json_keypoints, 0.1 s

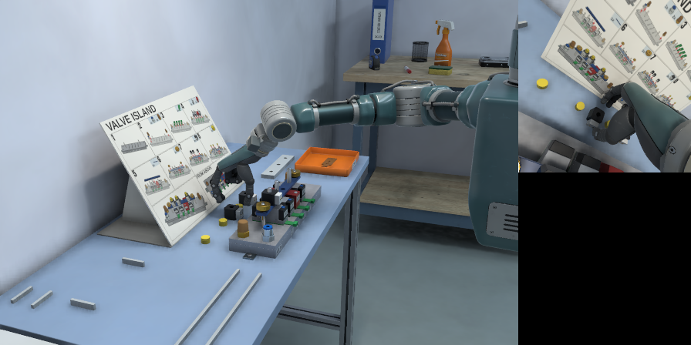R 654 -199 51, 1 0 -100, 99 10 1, 52, tips 15 13 124, 24 80 125, 6 80 125, -10 40 66, -22 39 60. Base. Camera 51 859 556, 42 -84 -34, -89 -45 -1
{"arm": {"points": [653.1, -199.2, 170.5, 618.7, -202.4, 50.1, 690.2, -195.2, 50.9], "thumb": [15.1, 13.2, 124.4], "index": [23.7, 80.0, 125.5], "middle": [6.2, 80.1, 125.2], "ring": [-9.8, 39.8, 65.7], "little": [-21.6, 38.9, 59.5]}, "base": [0.0, 0.0, 0.000]}

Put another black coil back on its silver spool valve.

{"arm": {"points": [652.5, -199.4, 167.3, 618.0, -202.6, 46.9, 689.6, -195.5, 47.7], "thumb": [15.1, 12.7, 124.4], "index": [23.7, 80.2, 125.5], "ring": [-9.9, 39.9, 65.9], "little": [-20.9, 39.6, 58.6]}}
